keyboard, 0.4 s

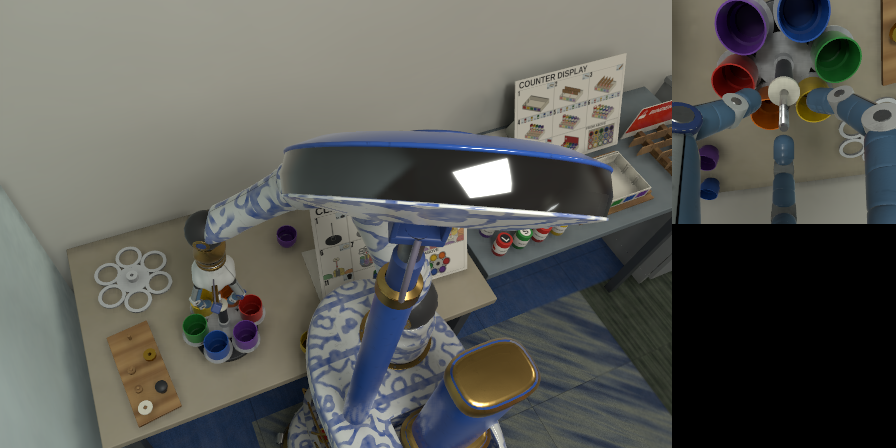R -180 1095 567, 0 100 0, -95 0 32, 41, tips 0 -28 147, 25 14 147, -25 14 147. Base. Camera 1298, 6 82 57, 100 -7 0

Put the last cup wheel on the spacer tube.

> d3 r37 w24 z3 middle 1 0 0
